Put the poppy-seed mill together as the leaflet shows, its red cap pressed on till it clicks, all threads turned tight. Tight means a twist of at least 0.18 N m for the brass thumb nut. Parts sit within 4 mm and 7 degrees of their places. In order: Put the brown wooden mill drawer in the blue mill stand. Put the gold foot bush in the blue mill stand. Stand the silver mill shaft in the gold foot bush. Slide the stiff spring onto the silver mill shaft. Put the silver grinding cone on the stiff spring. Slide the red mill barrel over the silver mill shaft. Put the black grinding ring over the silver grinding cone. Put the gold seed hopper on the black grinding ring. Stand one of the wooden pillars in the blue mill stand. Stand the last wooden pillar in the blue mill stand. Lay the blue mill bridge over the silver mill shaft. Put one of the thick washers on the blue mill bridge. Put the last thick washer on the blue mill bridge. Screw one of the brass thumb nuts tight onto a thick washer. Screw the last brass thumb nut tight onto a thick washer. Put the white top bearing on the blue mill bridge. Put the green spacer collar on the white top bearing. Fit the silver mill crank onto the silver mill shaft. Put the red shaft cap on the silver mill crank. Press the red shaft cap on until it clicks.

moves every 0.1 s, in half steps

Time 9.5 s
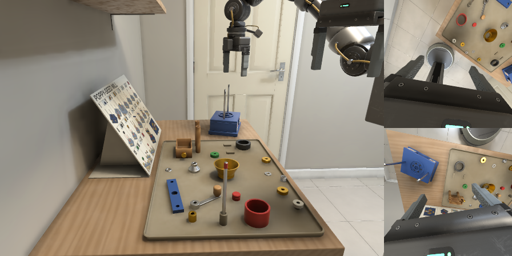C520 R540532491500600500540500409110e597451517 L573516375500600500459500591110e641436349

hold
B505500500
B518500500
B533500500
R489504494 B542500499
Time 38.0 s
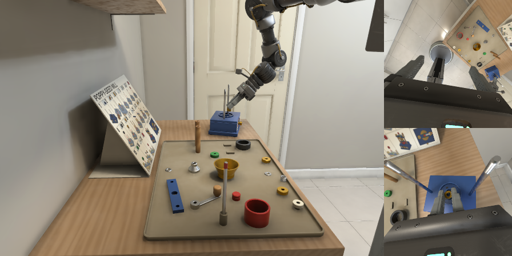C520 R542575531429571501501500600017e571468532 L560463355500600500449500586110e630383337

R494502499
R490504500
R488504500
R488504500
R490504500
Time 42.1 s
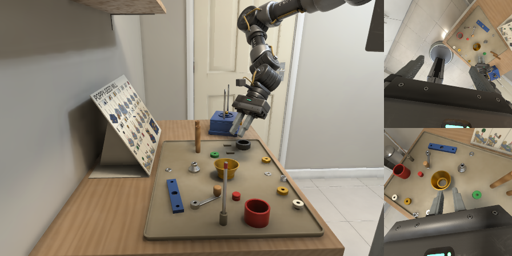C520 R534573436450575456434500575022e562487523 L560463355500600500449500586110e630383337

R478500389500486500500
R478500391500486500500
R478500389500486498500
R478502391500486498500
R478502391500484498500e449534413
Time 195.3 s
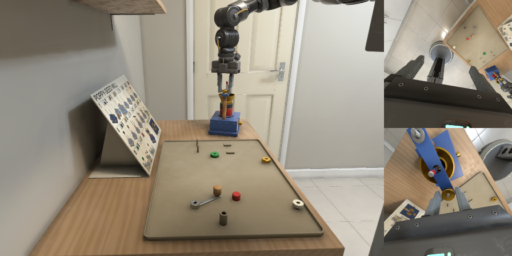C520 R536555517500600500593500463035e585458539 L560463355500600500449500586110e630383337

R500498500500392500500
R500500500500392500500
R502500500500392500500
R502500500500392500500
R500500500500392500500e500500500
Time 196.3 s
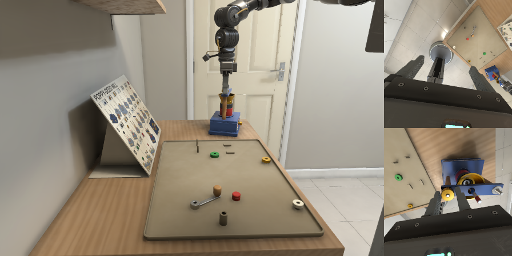C520 R536555517500600500499500600035e584456538 L560463355500600500449500586110e631384337

R500500500500392500500
R500500500500392500500
R502500500500390500500
R502498498500392500500e502498500
R502498500500392500500
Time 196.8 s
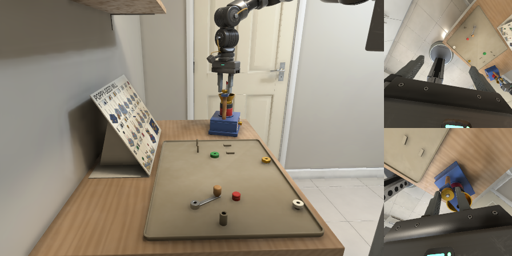C520 R536555517500600500416500555035e584454538 L560463355500600500449500586110e630383337

R500498500500392500500
R500500500500400500487
R500500498500436500500
R500500498500474500500
hold
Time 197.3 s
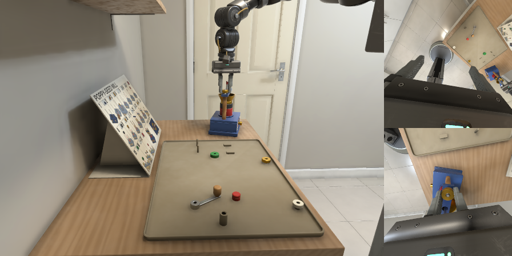C520 R536555517500600500401500489027e583453538 L560463355500600500449500586110e630384337

hold
hold
hold
R500500500500546500490e504508503
R500500500500592500500
R500500500500612500500
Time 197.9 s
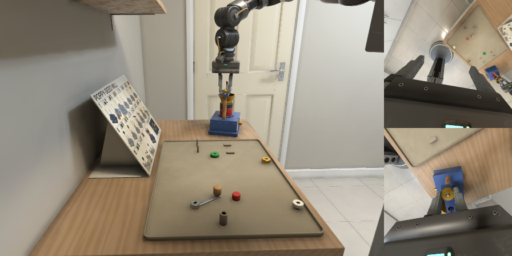C520 R536555517500600500405500531027e584454538 L560463355500600500449500586110e630384337

R500500500500614500500
R500500500500612500500e504508503
R500500500500614500500
R500500500500612500500
R498500500500614500500
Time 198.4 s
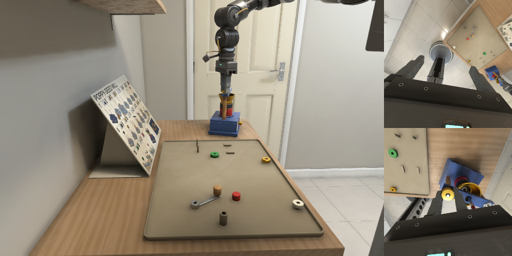C520 R536555517500600500476500597027e584455538 L560463355500600500449500586110e630383337

R498500500500614500500e504508503
R498500500500612500500
R498500500500612500500
R500500500500614500500
R500500500500612500500e506508503
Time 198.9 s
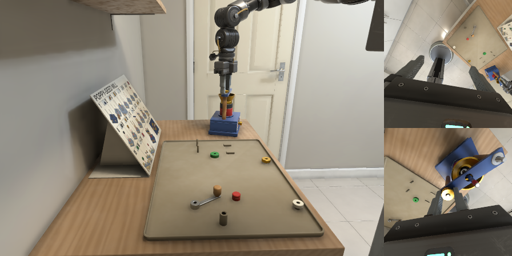C520 R536555517500600500571500570027e584457538 L560463355500600500449500586110e630383337

R500500502500612500500
R500500502500612500500
R500500502500614500500
R500500500500614500500e502512500
R500500500500612498500
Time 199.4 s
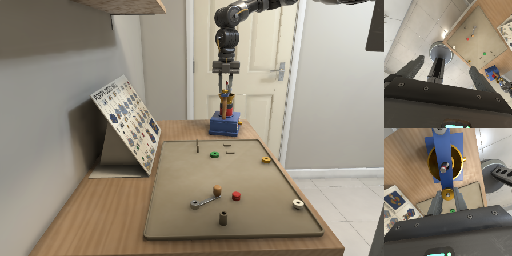C520 R536555517500600500597500476027e585458539 L560463355500600500449500586110e630383337

R500500500500612498500
R500500500500614500500
R500500500500614500500
R500500500500614500500e504510503
R500500500500616498500
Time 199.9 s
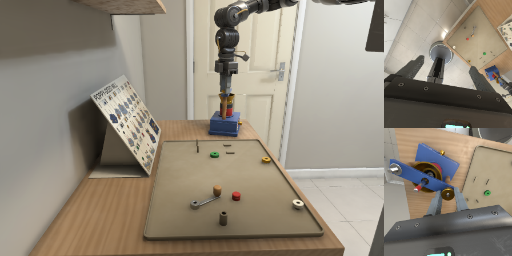C520 R536555517500600500531500405030e586460539 L560463355500600500449500586110e630383337

R500500500500610500500
R502500500500570500500
R502500500
hold
R500500500500500500500
hold
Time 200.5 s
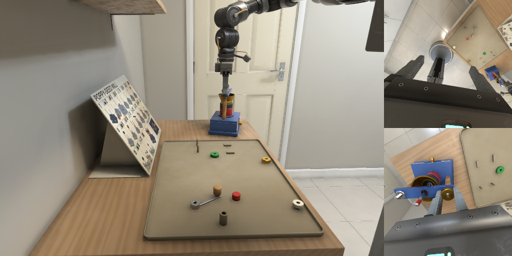C520 R536555517500600500489500401027e586460539 L560463355500600500449500586110e630383337

R500500500500506500500
R500500500500536500500
R500500500500564500500
R500500500500552500500
R500500500500524500500
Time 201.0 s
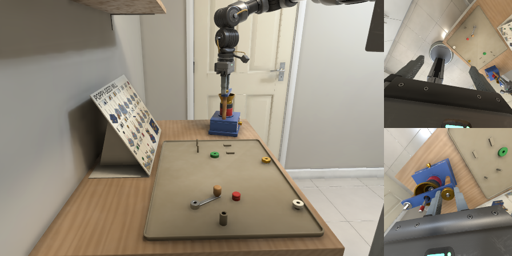C520 R536555517500600500459500409029e586460539 L560463355500600500449500586110e630383337

hold
hold
R502500500500500500510
R502500500500500500509
hold
hold
